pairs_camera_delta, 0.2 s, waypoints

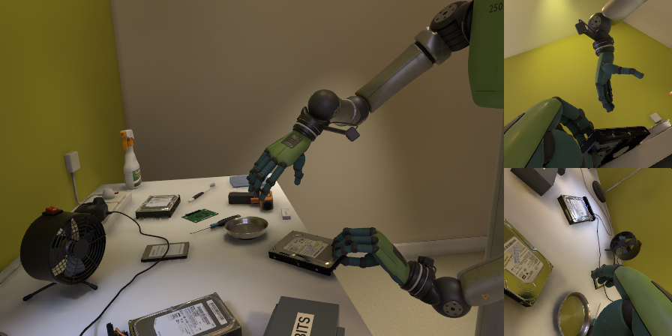R 65 50 819, -20 86 46, -70 20 -68, 96, tips 15 -21 118, 21 115 119, 4 115 120, -13 116 116, -28 113 96. L 175 169 719, -92 15 36, 22 96 18, 11, tips 12 -27 126, 22 -53 121, 4 -53 118, -13 -50 117, -28 -59 109. Camera 373, -4 -97 -24

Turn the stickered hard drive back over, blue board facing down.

R: position x=+0 y=+0 z=+0 thumb thumb_x=+0 thumb_y=+0 thumb_z=+0 index index_x=+0 index_y=+0 index_z=+0 middle middle_x=+0 middle_y=+0 middle_z=+0 ring ring_x=+0 ring_y=+1 ring_z=+0 little little_x=+0 little_y=+0 little_z=+0 | L: position x=+0 y=+1 z=+0 rotation rx=-0.1 ry=+0.0 rz=-1.1 grip=-11 thumb thumb_x=+1 thumb_y=-38 thumb_z=-14 index index_x=-2 index_y=+10 index_z=-5 middle middle_x=+1 middle_y=+11 middle_z=-6 ring ring_x=+2 ring_y=+12 ring_z=-8 little little_x=+0 little_y=+0 little_z=+0
